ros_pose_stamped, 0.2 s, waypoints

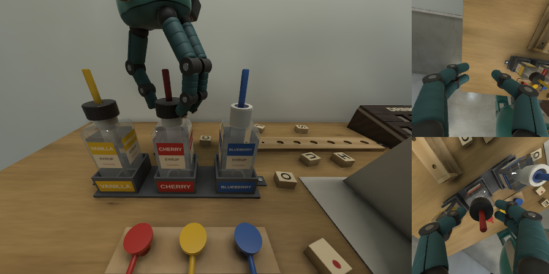R 391 55 165, -3 -4 -100, -51 -86 5, 51, tips 0 -35 145, 12 34 147, -12 34 146. L 440 368 259, 0 0 -100, 8 -100 0, 40, tips 0 29 145, 12 -28 147, -12 -28 146. Base. Head 0 30. Camera 192 0 219, 87 0 -50, 0 -100 0
right_pose: {position: {x: 0.3911, y: 0.0549, z: 0.1653}, orientation: {x: 0.964, y: -0.263, z: -0.011, w: 0.021}}
right_gripper: {position: 0.0515}
right_thumb: {thumb_x: 0.0000, thumb_y: -0.0347, thumb_z: 0.1453}
right_index: {index_x: 0.0115, index_y: 0.0340, index_z: 0.1468}
right_middle: {middle_x: -0.0115, middle_y: 0.0338, middle_z: 0.1462}
left_pose: {position: {x: 0.4404, y: 0.3676, z: 0.2587}, orientation: {x: 0.999, y: 0.039, z: 0.002, w: 0.000}}
left_gripper: {position: 0.0400}
left_thumb: {thumb_x: 0.0000, thumb_y: 0.0291, thumb_z: 0.1454}
left_index: {index_x: 0.0115, index_y: -0.0280, index_z: 0.1467}
left_middle: {middle_x: -0.0115, middle_y: -0.0281, middle_z: 0.1465}
base: {forward: 0.0000, left: 0.0000, turn_left: 0.000}
head: {pan: 0.000, tilt: 0.519}

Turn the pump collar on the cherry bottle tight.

right_pose: {position: {x: 0.3923, y: 0.0551, z: 0.1663}, orientation: {x: 0.965, y: -0.263, z: -0.005, w: 0.011}}
right_gripper: {position: 0.0417}
right_thumb: {thumb_x: 0.0000, thumb_y: -0.0297, thumb_z: 0.1453}
right_index: {index_x: 0.0115, index_y: 0.0290, index_z: 0.1468}
right_middle: {middle_x: -0.0115, middle_y: 0.0288, middle_z: 0.1462}
left_pose: {position: {x: 0.4407, y: 0.3676, z: 0.2584}, orientation: {x: 0.999, y: 0.039, z: 0.002, w: 0.000}}
left_gripper: {position: 0.0404}
left_thumb: {thumb_x: 0.0000, thumb_y: 0.0292, thumb_z: 0.1453}
left_index: {index_x: 0.0115, index_y: -0.0283, index_z: 0.1468}
left_middle: {middle_x: -0.0115, middle_y: -0.0287, middle_z: 0.1464}
head: {pan: -0.002, tilt: 0.519}
